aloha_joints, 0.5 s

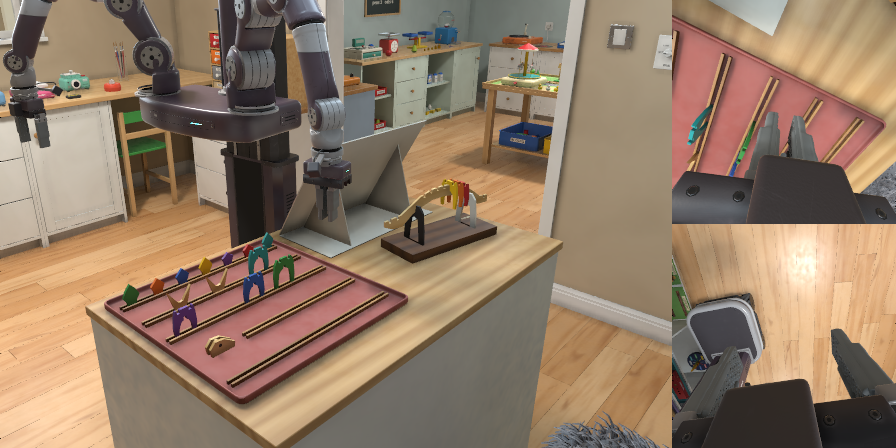R joints 43 23 28 103 0 27 -43, 322 -432 198, 0 0 -100, 0 -100 0, 94. L joints 69 23 41 93 -2 22 121, 185 520 150, -1 0 -100, -15 99 0, 14. Torso joints 785. Base. Camera 1178 1270 650, -74 -54 -39, -59 81 0
[1.205, 0.406, 0.717, 1.632, -0.029, 0.393, 2.117, 0.15, 0.750, 0.395, 0.490, 1.794, -0.001, 0.463, -0.749, 1.00, 0.785, 0.000, 0.000, 0.000]

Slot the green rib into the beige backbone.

[0.959, 0.543, 0.713, 1.522, -0.002, 0.372, 2.078, 0.15, 0.750, 0.395, 0.490, 1.794, 0.000, 0.463, -0.750, 1.00, 0.785, 0.000, 0.000, 0.001]
